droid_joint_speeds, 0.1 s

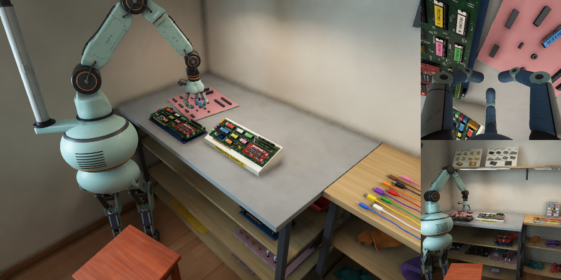R joints 74 35 111 13 33 -19, 103 -454 77, -1 0 -100, 40 -91 -1, 29, tips 0 -22 133, 20 11 133, -20 11 133. Torso joints 281. Base. Camera -1304 -469 805, 83 -2 -55, -7 -100 -6

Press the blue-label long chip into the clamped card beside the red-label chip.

[-0.41, 0.22, -0.56, -0.08, 0.29, 0.93, 0.79, 0.000, 0.000, 0.000, 0.000, 0.000, 0.000, 0.000, 0.000, 0.000, 0.000, 0.000, 0.000, 0.00]
